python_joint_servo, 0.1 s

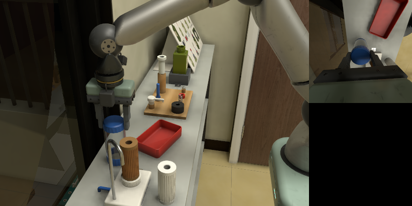R joints 8 31 32 87 -18 67 -66, 577 142 125, 0 0 -100, -100 -8 0, 57. Torso joints 360. Camera 317 754 559, 21 -84 -49, -97 -23 -1
arm.servo_j([0.131, 0.549, 0.564, 1.518, -0.314, 1.164, -1.161])
arm.gripper.move(0.057)
torso.move(0.360)

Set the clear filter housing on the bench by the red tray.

arm.servo_j([0.130, 0.554, 0.562, 1.525, -0.317, 1.153, -1.159])
arm.gripper.move(0.047)
